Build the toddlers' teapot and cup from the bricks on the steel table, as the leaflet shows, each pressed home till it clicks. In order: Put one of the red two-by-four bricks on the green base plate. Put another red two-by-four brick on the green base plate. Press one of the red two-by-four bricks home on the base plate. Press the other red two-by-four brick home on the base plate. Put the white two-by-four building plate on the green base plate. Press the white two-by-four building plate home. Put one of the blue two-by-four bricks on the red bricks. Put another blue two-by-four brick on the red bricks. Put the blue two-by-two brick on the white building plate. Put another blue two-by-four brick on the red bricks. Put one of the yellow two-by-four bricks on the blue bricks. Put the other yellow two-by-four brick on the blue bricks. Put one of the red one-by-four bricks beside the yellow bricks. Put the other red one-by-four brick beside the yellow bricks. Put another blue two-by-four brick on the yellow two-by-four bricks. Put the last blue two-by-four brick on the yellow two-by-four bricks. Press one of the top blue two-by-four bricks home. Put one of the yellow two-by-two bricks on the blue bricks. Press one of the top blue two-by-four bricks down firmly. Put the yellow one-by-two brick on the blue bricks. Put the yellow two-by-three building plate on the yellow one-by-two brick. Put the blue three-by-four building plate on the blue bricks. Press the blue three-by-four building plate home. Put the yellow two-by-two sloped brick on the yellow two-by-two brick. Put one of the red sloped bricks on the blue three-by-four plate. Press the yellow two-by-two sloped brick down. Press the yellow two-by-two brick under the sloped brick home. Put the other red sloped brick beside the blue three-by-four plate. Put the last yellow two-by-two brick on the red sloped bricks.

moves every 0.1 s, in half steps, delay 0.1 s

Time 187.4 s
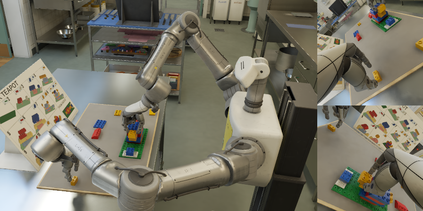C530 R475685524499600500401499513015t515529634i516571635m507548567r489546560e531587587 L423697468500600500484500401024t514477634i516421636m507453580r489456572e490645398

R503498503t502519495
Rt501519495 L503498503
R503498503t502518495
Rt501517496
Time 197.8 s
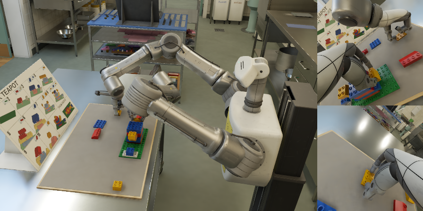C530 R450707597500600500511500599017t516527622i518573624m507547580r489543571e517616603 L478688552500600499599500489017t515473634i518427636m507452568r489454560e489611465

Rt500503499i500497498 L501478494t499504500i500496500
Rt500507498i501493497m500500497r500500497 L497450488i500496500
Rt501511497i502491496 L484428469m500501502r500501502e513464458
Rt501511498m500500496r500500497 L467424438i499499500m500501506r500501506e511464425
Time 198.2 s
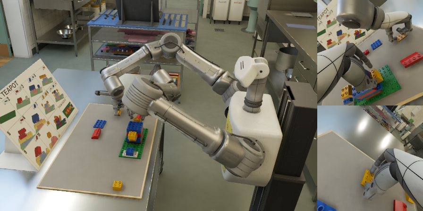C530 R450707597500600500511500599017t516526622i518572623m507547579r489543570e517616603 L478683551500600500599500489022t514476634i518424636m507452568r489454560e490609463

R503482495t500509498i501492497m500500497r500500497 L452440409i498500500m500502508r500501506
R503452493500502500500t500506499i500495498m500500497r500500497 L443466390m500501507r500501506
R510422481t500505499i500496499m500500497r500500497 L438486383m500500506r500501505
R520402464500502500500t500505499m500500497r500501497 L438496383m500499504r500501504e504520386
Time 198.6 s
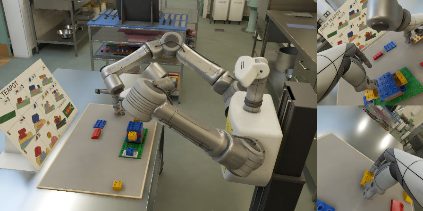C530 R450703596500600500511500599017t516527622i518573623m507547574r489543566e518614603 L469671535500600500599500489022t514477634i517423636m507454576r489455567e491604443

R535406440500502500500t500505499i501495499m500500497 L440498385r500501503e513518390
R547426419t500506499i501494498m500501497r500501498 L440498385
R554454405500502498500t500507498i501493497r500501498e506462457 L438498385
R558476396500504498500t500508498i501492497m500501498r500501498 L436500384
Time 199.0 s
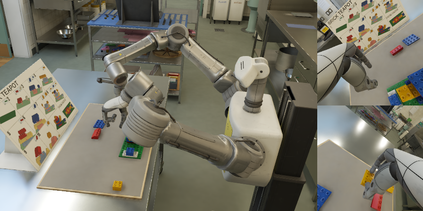C530 R457685585499600500513500599017t516527622i518573624m507547570r489545563e523603600 L456671510500600500599500489022t514477634i517423636m507453580r489457571e494608418

R561488393t500509498i501491497r500501498 L436498386
R561496391500502498500t501510497i502490496r500501499 L439498387e533524420
R559500400500502498500t501510497m500500499 L448498399e532518435
R552500414t501510497 L458498417
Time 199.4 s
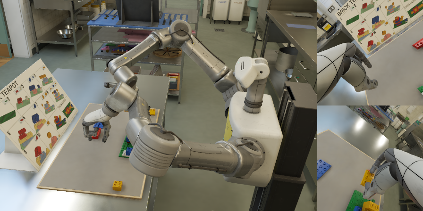C530 R469681563499600500514500599017t516527623i518573624m507548569r489546561e524597590 L442671486500600500599500489022t514477634i517423636m507453580r489457571e501614399

R540504433498502499500t500510497 L467498440
R527512457t500510497 L478498460
R515514478t500510497 L487498478
R508508492t500507498i501493498 L496496493
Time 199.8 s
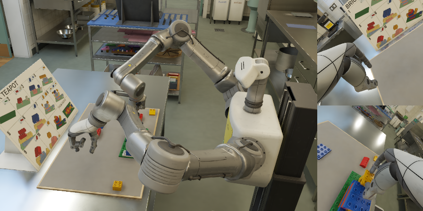C530 R477682549499600500516500599017t516527622i518573624m507548568r489546561e522596583 L435671472500600500599500489022t514477634i517422636m507453580r489457571e505617391

Rt500504499i501496499 L502496500500502500500
Rt500504499m500500501r500500501
Rt500504499m500500502
Rt500504499
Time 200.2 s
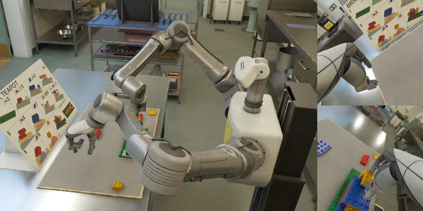C530 R478683547500600500516500599017t516527622i518573624m507548568r489546561e521596582 L434671470501600500599499488022t514477634i517423636m507453580r489457571e506617390

hold
hold
R503500505 L503498505
L503496505
L503496505
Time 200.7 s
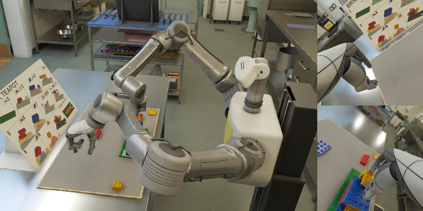C530 R478684548500600500516500599017t516527622i518573624m507548570r489546561e521596582 L434671471500600500599500488022t514477634i517423636m507453580r489457571e506617390

R505498503
hold
R502498501
Lt500501501i500497501
Lt498510502i499487502
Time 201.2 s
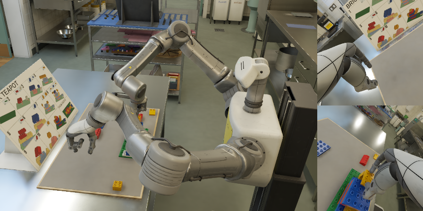C530 R478683548500600500516500599017t516527622i518573624m507548570r489546561e522596583 L434671471500600500599500488022t514477634i517422636m507453580r489457571e506617390

Lt496521501i499479501
Lt496527499i500473498
Lt497523497i501479497
hold
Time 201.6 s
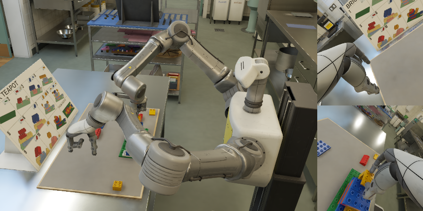C530 R478684548500600500516500599017t516527622i518573624m507548570r489546561e522596583 L434671471500600500599500488055t511497636i516399637m507453580r489457571e506617390

hold
hold
R503502503500502500500 Lt500497500i499501500
R503504503500504500500 Lt501493501i500504501
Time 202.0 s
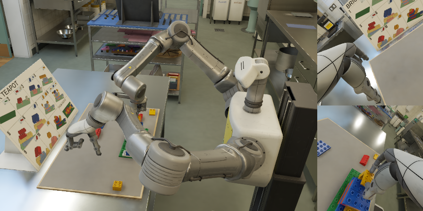C530 R478684548500600500516500599017t516527622i518573624m507548570r489546561e522596583 L434671471500600500599500488072t509510633i517389635m507453580r489457571e506617390

R503506503 Lt502491501i500507501
R502506501 Lt502490500i500507499
R502504501 Lt502490500i500504498
Rt500505499i500495498r500499501 Lt502490497i500503498
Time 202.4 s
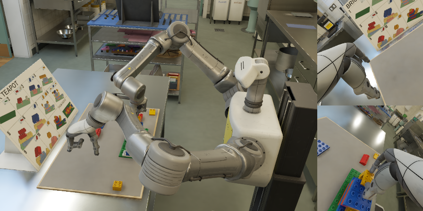C530 R478685548500600500517500598017t516527622i518573624m507548570r489546561e521597583 L434671471500600500599500488057t510500634i516399637m507453580r489457571e506617390

Rt500506499i500494498 Lt502490494i500504499
Rt501507498i501493497m500500499r500500499 Lt503490491i500508496
Rt500508498i501492497 Lt503490491i500510492
Rt500509498i501491497 Lt501496495i500509490
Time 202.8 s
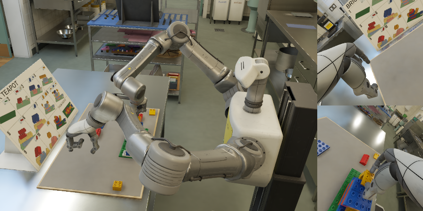C530 R478685548500600500517500598017t516527622i518573624m507548569r489545562e521597583 L434671471500600500599500488039t513486628i516407634m507453580r489457571e506617390

Rt501510498i502490497m500500499r500501499 Li500509493
Rt501510498 L502498501t500500499i500504496
Rt501510498 Li500504499
Rt500510497
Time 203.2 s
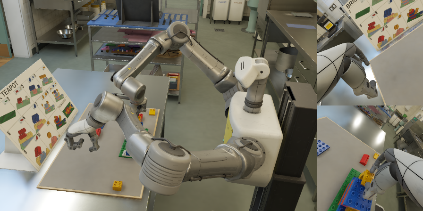C530 R478685548500600500517500598017t516527622i518573624m507548568r489547560e521597583 L434671471500600500599500488029t514481622i517419624m507453580r489457571e505617390

Lt500498500
Lt500500501i500501500
R502500500500498500500 Lt500496500i501505499m500500499r500500499
Lt500499500i500500499m500500501r500499500
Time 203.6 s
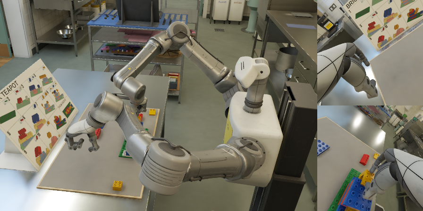C530 R478685548500600500517500598017t516527622i518573624m507548568r489547560e521597582 L434671471500600500599500488027t515480622i517421624m507453580r489457571e505617390

R502502501 Lt500498500i500501500m499500500r500499500
Rt500507498i500493497 Li499497501m500500501r500500501
Rt501508498i501492497
Rt501509498i501491497 Li500499500
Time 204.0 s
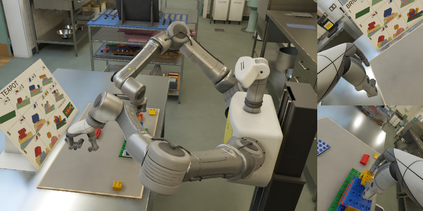C530 R478685548500600500517500599017t516527622i518573624m507548568r489547560e521597582 L434671471500600500599500488024t515478622i517422624m506453580r489456571e505617390

Rt501510498i502490497
Rt501510498i501490497
R502504501t501510498
R502508501t501510497
R502512501
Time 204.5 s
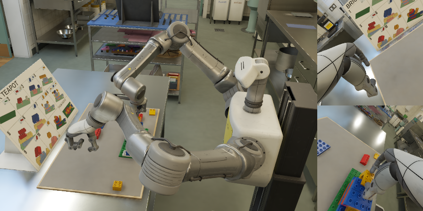C530 R478685548500600500516500599017t516527622i518573624m507548568r489547560e521597582 L434671471500600500599500488024t515478622i517421624m507453581r489456572e506617390

R502516501
R502514501
Rt501511498
Rt501511498
hold
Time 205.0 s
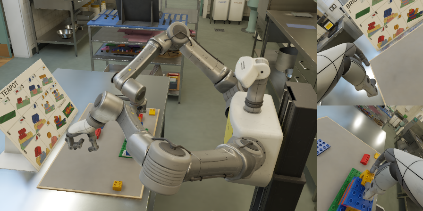C530 R478686548500600500516500599018t516526622i518572623m507548568r489547560e520597582 L434671471500600500599500488024t515478622i517421624m507453581r489456572e505617390

Rt501511498
R502506501t501506499i501495499
R502498501500500500500t500501500i500499500
R502490501t500499500i500501500 L502498516
R503480503e505490495 L503496549
R507474511500492500500t500498500i500501500 L503496583
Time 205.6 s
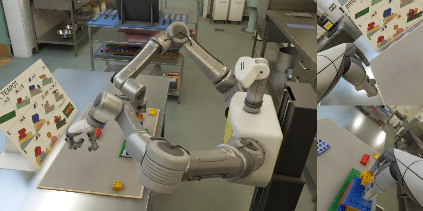C530 R478685548500600501516499599018t516526622i518573623m507548568r489547560e521597582 L434671473501600500599499488024t515478622i517421624m507453581r489456572e505617391

R513476530500476500500t499497500i499504500m500499503r500499503 L501496611e449484588
R520482549500460500500i499505500m500499507r500497506 L501498625e447486605
R525490562500448500500t500499500m500498508r500497507 L500498630e450490610
R528496567500444500500m500500507r500498507 L501498629500500502500e457496613
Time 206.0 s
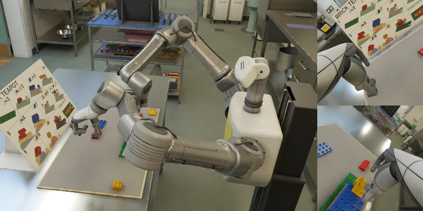C530 R480681555500600500496500600023t515523622i517577623m507547573r489544565e526593588 L433671496501600499599499488024t515478622i517421624m507453581r489456572e495614407

R528498567500444500500m500500505 L501498625e463498615
R528498567500444500500r500500503 L499500626e468504618
R528498567500444500500 L499500628e475508621
R529498569500444500500m500500501 L499500628e482512623
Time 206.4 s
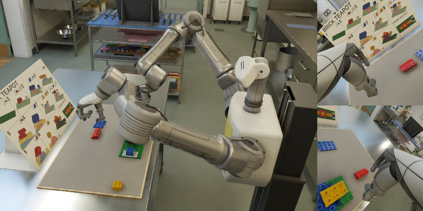C530 R485681569500600500456500590023t515523622i517578623m507547579r489543571e539591607 L432671522501600499599499488024t515478622i517421624m507453581r489456572e488613431

R529498569500444500500 L499502628e490516626
R528500567500446502500 L498510624e497522626
R528506565502446501500 L499524619
R525514562502444500500 L499544609
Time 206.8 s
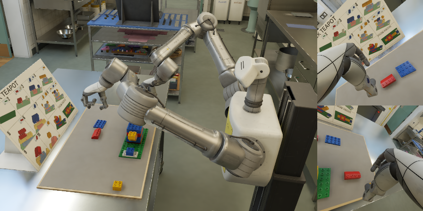C530 R491681584499600500424500565023t515523622i517578623m507547580r489543571e559597628 L432673549501600499599499488024t515478622i517421624m507453581r489456572e485615457

R524526558500444500500 L498570595
R520538551500444500500 L496584571
R517548537500446500500 L497582542e499554549
R511550522500452500500 L500566516503500503500
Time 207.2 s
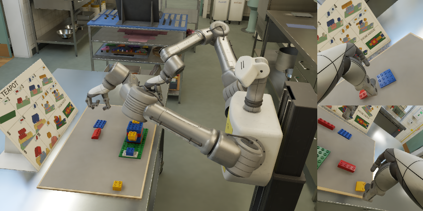C530 R495688596500600501404500529023t515523622i517578623m507547580r489543571e579611644 L431687568501600499599499488024t515478622i517421624m507453581r489456572e486626478

R506544509498464500500e524528515 L500548500
R503530503498478500500 L499530496
R502514500500490500500 L499514496
hold
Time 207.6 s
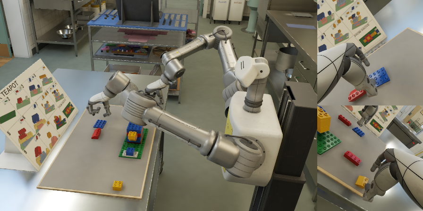C530 R496696599500600500400500506023t515523622i517578623m507547580r489543571e586618648 L431697569500600500599500488024t515478622i517421624m507453581r489456572e485632481

L503498497
hold
hold
hold
R501498494 L501498494
